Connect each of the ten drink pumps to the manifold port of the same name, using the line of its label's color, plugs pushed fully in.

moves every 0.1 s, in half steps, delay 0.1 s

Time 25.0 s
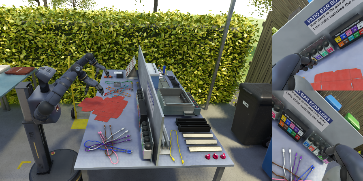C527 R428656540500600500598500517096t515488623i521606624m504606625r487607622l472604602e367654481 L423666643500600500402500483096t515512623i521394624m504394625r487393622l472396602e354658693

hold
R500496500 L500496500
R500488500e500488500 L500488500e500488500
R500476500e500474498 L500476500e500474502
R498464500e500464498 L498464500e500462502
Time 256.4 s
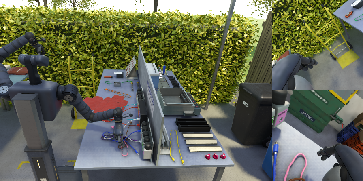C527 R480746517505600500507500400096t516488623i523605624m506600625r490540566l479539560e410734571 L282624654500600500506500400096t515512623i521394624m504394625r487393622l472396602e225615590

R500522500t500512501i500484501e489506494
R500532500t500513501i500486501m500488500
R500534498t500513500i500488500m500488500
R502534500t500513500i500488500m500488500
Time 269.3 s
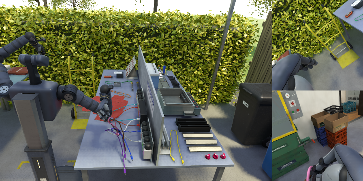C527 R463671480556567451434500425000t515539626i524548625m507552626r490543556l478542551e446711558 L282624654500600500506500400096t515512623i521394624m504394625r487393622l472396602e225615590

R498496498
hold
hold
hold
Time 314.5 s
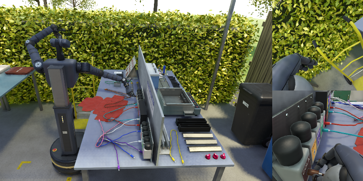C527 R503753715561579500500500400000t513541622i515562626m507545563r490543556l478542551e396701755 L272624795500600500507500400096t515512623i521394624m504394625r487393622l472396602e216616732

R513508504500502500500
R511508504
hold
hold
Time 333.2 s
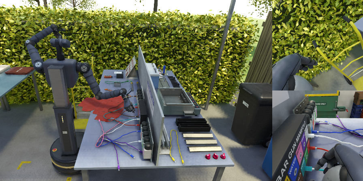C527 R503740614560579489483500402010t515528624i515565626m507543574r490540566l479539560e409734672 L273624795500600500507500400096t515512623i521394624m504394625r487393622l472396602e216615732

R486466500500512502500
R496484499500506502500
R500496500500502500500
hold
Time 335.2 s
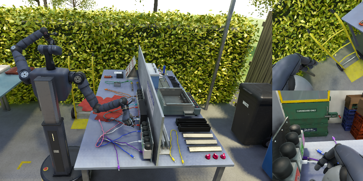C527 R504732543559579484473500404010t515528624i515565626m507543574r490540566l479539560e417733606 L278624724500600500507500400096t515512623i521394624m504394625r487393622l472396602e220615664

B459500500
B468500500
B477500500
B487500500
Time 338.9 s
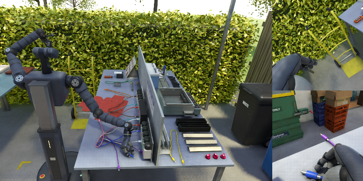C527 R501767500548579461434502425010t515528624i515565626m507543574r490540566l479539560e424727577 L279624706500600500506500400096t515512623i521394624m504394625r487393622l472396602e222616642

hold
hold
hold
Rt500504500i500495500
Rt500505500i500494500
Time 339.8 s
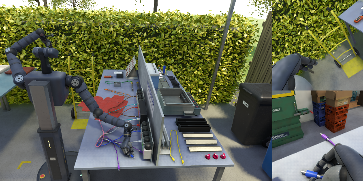C527 R501768499548578460434502425003t515533625i516559627m507543574r490540566l479539560e424727577 L279624706500600500506500400096t515512623i521394624m504394625r487393622l472396602e222616642

Rt503524490i505475488m500500497r500500497l500500497
Rt504535483i507467480
Ri507468482m500500497r500500497
Ri507467482m500500497r500500497l501501498
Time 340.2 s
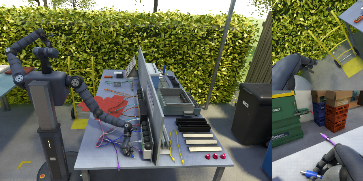C527 R501768499548578460434502424000t516534624i516556625m507543571r490540563l479539557e424727577 L279624706500600500506500400096t515512623i521394624m504394625r487393622l472396602e222616642

Rt504534483i507468482m500500497l501501498
Rm500500497r500500497l501501498
Rm500500497r500500497l500500498
R500502502
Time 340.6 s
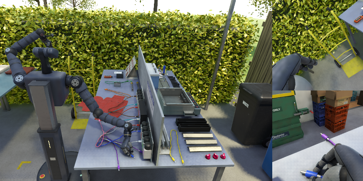C527 R501768500548578460434502424000t516535624i516556625m507543568r491540560l479540555e424727577 L279624706500600500506500400096t515512623i521394624m504394625r487393622l472396602e222616642

R493480503498500498500m500500497r500501498l500500498
R484450507495498495500t503531486i506470484m500500497r500501498l500501498
R471424513490498490500t502523491i504477490
R458412519486500487500t502516495i503484494m500501498r499501498l500501498
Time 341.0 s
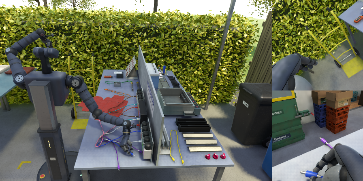C527 R499763500550577459435502424000t515535624i516556625m507544565r491540558l479541553e422729579 L279624706500600500506500400096t515512623i521394624m504394625r487393622l472396602e222616642

R454410520484500485500t503519493i503481492e453530524
R456412521482500485500t504523491i503477489r499501499e456526519
R462414518484500485500t504527489i503474487r500502500e465518516
R467418517486500485500t505529487i504471485r500502500e474512512
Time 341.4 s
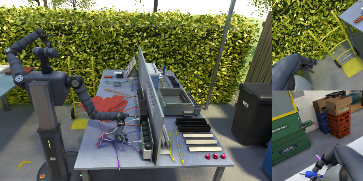C527 R490742504558566451435500424001t515535624i518557626m507545563r490541556l478542551e412736585 L279624706500600500507500400096t515512623i521394624m504394625r487393622l472396602e222616642

R467420515488498486500t505533485i505469483
R469420515488498486500t506534483i506467481
R471420515488498486500t505527488i505474487
R471420515488498486500t505519493i503482492m500501499r500501499l500501499e488504500
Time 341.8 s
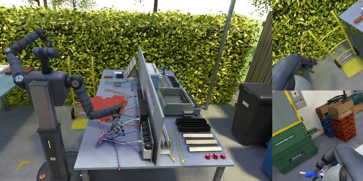C527 R482721508566552446436500423000t514535624i516556625m507545563r490543556l478542551e407738587 L279624706500600500506500400096t515512623i521394624m504394625r487393622l472396602e222615642

R473422518488498488500t504516495i503485494e490504496
R476422520490496488500e499500496
R481420525492496490500t503520493i502480492l500500501e509496497
R488420532493494491500t504524491i503477490m500500501e519492497
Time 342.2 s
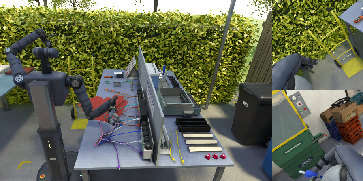C527 R477703512572542444438500421002t515534624i517557626m507546562r490544555l478543550e405739587 L279624706500600500506500400096t515512623i521394624m504394625r487393622l472396602e222616642

R493422537495492493500t504527489i504474488r500499500e525490496
R495424538495492493500t505530486i506471485e531488495
R497424540495492493500t506533484i507469483e537484496
R499424542495492495500t506534483i507467482e541480495
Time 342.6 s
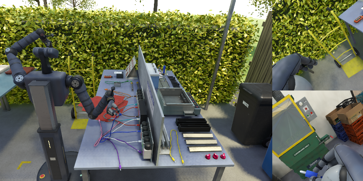C527 R475688520576536446442500418001t515535624i516557626m507545563r490543555l478542551e410737586 L279624706500600500506500400096t515512623i521394624m504394625r487393622l472396602e222615642

R502430549496490497500e543478497
R506440558498488498500e542478503
R510456569500488500500e537480510
R517470578501488504500
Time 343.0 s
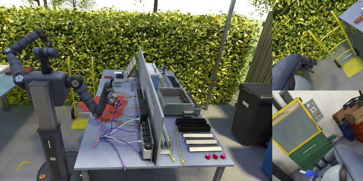C527 R476671533582532452450500414000t515536624i516557626m507545563r490543555l478542551e420732586 L279624706500600500506500400096t515512623i521394624m504394625r487393622l472396602e222615642

R520480581503486505500e535482555
R520482581503486505500e532482585
R520484583503486507500e527480588
R520486583503486507500e519478591
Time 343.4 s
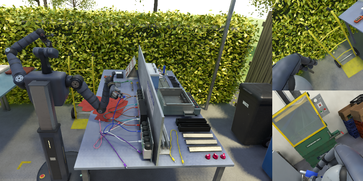C527 R480667552585536461459500409000t515536624i516557626m507545563r490543555l478542551e427728598 L279624706500600500506500400096t515512623i521394624m504394625r487393622l472396602e222615642

R520492583503486507500e506482584
R520504585503484507500e490488579
R518528584503484509500e472506558
R514548582502486511500e452518553
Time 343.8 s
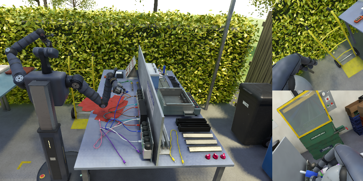C527 R484667571586542472469500405000t515536624i516557626m507545563r490543555l478542551e428724616 L279624706500600500507500400096t515512623i521394624m504394625r487393622l472396602e222615642

R513560579502486513500e438522554
R511564579504484513500e438522540
R511566577504484511500e442524520
R511568575504486511500e445522513
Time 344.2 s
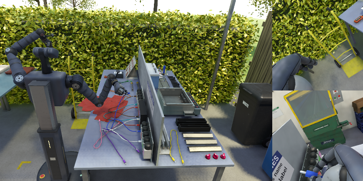C527 R487681589585550482480499402000t515536624i516557626m507545563r490543555l478542551e416729627 L279624706500600500506500400096t515512623i521394624m504394625r487393622l472396602e222615642

R512570573504486513500t506530486i506470484e449518511
R512570571502486514500t505525489i505474487e454516510
R512578561501484516500t505518493i504481492m500500499r499501500l500500499e457516505
R512586549503484519500t504515495i502484494e458516499
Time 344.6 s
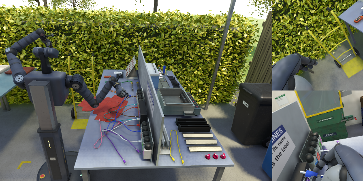C527 R489697606581558492491499400001t515535624i517557626m507546563r490543555l478542551e405733629 L279624706500600500506500400096t515512623i521394624m504394625r487393622l472396602e222615642

R512594535502484521500l501500500e469518478
R512598522500484524500t505519493i498479490e475518471
R513598517500484524500t507523491i504477490m500500501e477514478
R516596515500486524500t506526489i504474488e484508487
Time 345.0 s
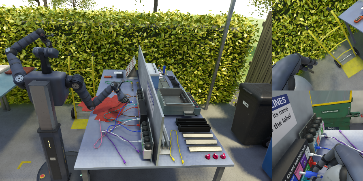C527 R491716613572569500502499400001t515535624i517557626m507545562r489544556l478542550e397737625 L279624706500600500506500400096t515512623i521394624m504394625r487393622l472396602e222616642

R524588504500496524500t507529487i503471485e503502496
R534574494501506520500t507532484i507469483
R542548491502508513500t507534483i507468482e531484518
R544526493501506506500e533482518
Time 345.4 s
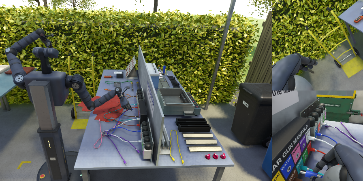C527 R497737614558581502504500400000t516536624i516557626m507545563r489544556l478542551e397737624 L279624706500600500506500400096t515512623i521394624m504394625r487393622l472396602e222616642

R527508497499502504500t507533484
R508500499t506530486i506470484
Rt506527488i505473487
Rt505519493i503481492m500500499r500500499
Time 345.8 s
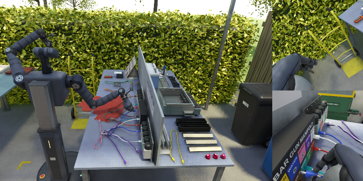C527 R502740613556583501503500400000t516536624i516557626m507545563r489544556l478542551e402735626 L279624706500600500506500400096t515512623i521394624m504394625r487393622l472396602e222615642

Rt505515495i502484494
hold
hold
hold
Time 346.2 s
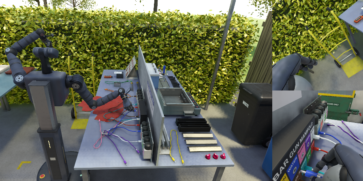C527 R502739613556583501503500400001t517535624i516557626m507546562r490544555l478542551e402735626 L279624706500600500506500400096t515512623i521394624m504394625r487393622l472396602e222615642

hold
R510498504499498504500
R517498505501496506500
R514498502
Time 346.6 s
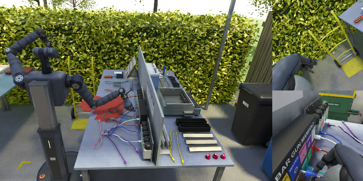C527 R503739614555584502504500400001t517535624i516557626m507546562r490544555l478542551e403735626 L279624706500600500506500400096t515512623i521394624m504394625r487393622l472396602e222615642

hold
hold
hold
hold
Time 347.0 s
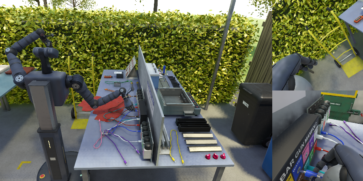C527 R504739614554584503505500400001t517535624i516557626m507546562r490544555l478542551e405734627 L279624706500600500506500400096t515512623i521394624m504394625r487393622l472396602e222615642

R504502501t502516495m500500501r500500501
R508504499
R510502500
R510500500
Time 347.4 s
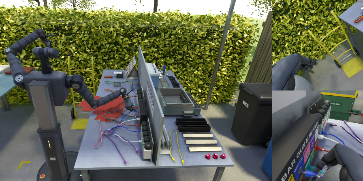C527 R505740614554584503505500400001t516535624i516557626m507545563r490544556l478542551e405734627 L279624706500600500506500400096t515512623i521394624m504394625r487393622l472396602e222615642

R510500502
R508500503
R508500503t504519493i504480492
Rt505522491i505477489
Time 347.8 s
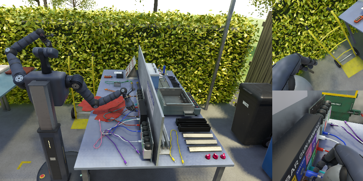C527 R507739614554584503505500400001t515535624i516557626m507545563r490544556l478542551e407733627 L279624706500600500506500400096t515512623i521394624m504394625r487393622l472396602e222615642

Rt505525489i504473487
Rt504528487i503469483
R502500502t505532485i507468483
Rt506533484i507467481
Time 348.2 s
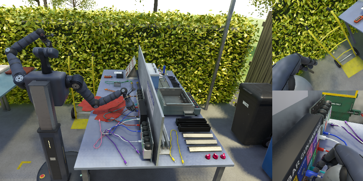C527 R507740614554584503505500400000t516536624i516557626m507546563r490544556l478542551e407733627 L279624706500600500506500400096t515512623i521394624m504394625r487393622l472396602e222615642

hold
R504500501r500500499
R508500501
R512500502
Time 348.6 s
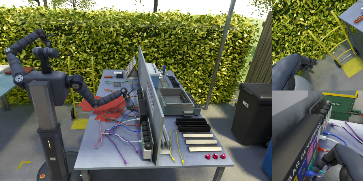C527 R508739614554584503505500400000t516536624i516556625m507546563r490544556l478542551e407733627 L279624706500600500506500400096t515512623i521394624m504394625r487393622l472396602e222615642

hold
R508502503500500500500
hold
hold
R499506504501502496500t505523490i505476489
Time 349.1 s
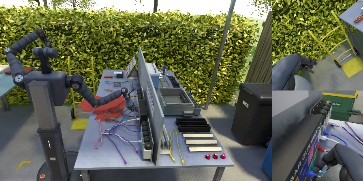C527 R508739614554584502504500400000t515536624i516556625m507546563r490543556l478542551e408732627 L279624706500600500506500400096t515512623i521394624m504394625r487393622l472396602e222615642

R493510503499506492500t501507498i501493498
Rt499499500i500501500
R498504502500502498500t499498500i500502500
R498504502t499497500i500503500
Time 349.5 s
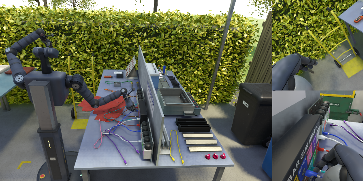C527 R508740614557582501502499400001t516535624i516558626m507546563r490543556l478542551e406733627 L279624706500600500506500400096t515512623i521394624m504394625r487393622l472396602e222615642

hold
Ri499501499
hold
Rt500505500i500498499m499498511r500497510l501497509
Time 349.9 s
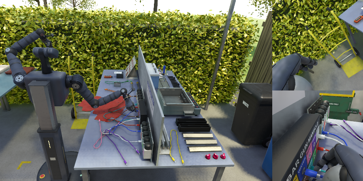C527 R508740615557582501501500400006t515532624i515561626m507546563r490543556l478542551e406733627 L279624706500600500506500400096t515512623i521394624m504394625r487393622l472396602e222615642

Ri500499500
Rt500505500i500501500
Rt500505498i501494498
Rt501517493i503481493m500500499r500500499l500500498
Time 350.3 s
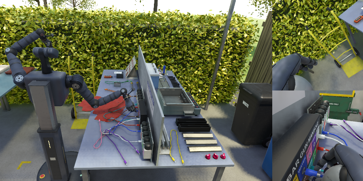C527 R508740615557582501501500400002t515535625i515562626m506543573r490540565l479539559e406733627 L279624706500600500506500400096t515512623i521394624m504394625r487393622l472396602e222615642

Rt503528487i505470486m500500497r500500497
Rt504532484i506468483l501500497
Rm500500497r500500497l501501497
Ri505469484m500500497r500500497
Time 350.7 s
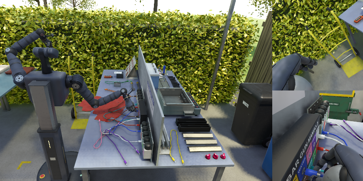C527 R508740615557582501501500400000t515537624i517559625m506544571r490540563l479539557e406733627 L279624706500600500506500400096t515512623i521394624m504394625r487393622l472396602e222615642

R506498503500504500500m500500497l500500498
R513498506500510500500m500500497r500501497l500500498
R519498509500516500500
R524500512500520500500t506529485i506468483m500500497r500501497l500501498
